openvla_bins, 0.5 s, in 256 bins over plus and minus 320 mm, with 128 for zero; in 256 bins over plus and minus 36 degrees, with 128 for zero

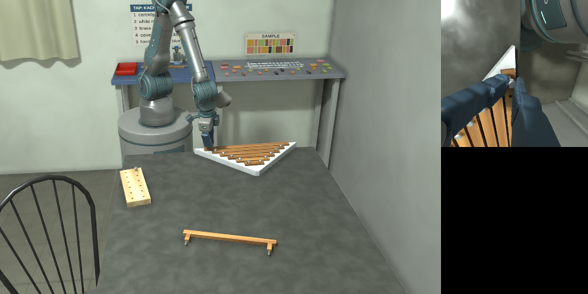R -45 -20 1717, 5 75 66, 19 -66 73, 11. Base. Camera 1584, 0 -89 -46

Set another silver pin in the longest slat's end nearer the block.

128 131 129 128 128 128 1 128 128 128
